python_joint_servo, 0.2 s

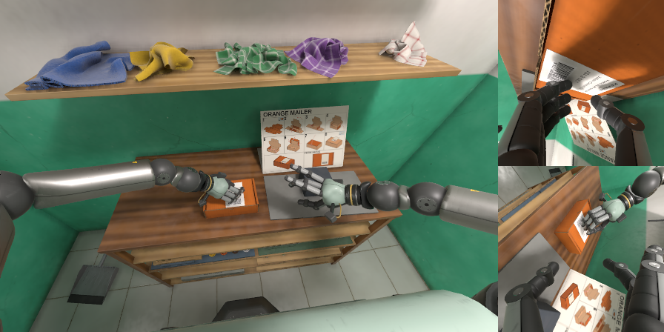R joints 74 90 -106 129 -11 10 61, 448 -213 993, 45 74 -51, 27 43 86, 69, tips 0 -44 145, 23 97 134, 0 42 147, -23 102 129. L joints 78 38 -106 103 -26 -11 -8, 561 -2 897, 31 -59 -74, 89 46 0, 30, tips 0 24 145, 23 -22 147, 0 -23 146, -23 -23 146. Torso joints 784. Base. Head -7 48. Camera 131 -11 1509, 66 -8 -74, -12 -99 0
right.servo_j([1.299, 1.574, -1.854, 2.250, -0.198, 0.169, 1.064])
right.gripper.move(0.069)
right.move_thumb(0.000, -0.044, 0.145)
right.move_index(0.023, 0.097, 0.134)
right.move_middle(0.000, 0.042, 0.147)
right.move_ring(-0.023, 0.102, 0.129)
left.servo_j([1.364, 0.659, -1.847, 1.794, -0.459, -0.195, -0.148])
left.gripper.move(0.030)
left.move_thumb(0.000, 0.024, 0.145)
left.move_index(0.023, -0.022, 0.147)
left.move_middle(0.000, -0.023, 0.146)
left.move_ring(-0.023, -0.023, 0.146)
torso.move(0.784)
base.move(0.000, 0.000, 0.000)
head.move(-0.118, 0.837)

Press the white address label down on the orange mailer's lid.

right.move_thumb(0.000, -0.045, 0.145)
right.move_index(0.023, 0.101, 0.130)
right.move_middle(0.000, 0.043, 0.147)
right.move_ring(-0.023, 0.102, 0.130)
left.servo_j([1.365, 0.660, -1.848, 1.796, -0.459, -0.200, -0.152])
left.move_thumb(0.000, 0.025, 0.144)
left.move_index(0.023, -0.020, 0.147)
left.move_ring(-0.023, -0.023, 0.147)
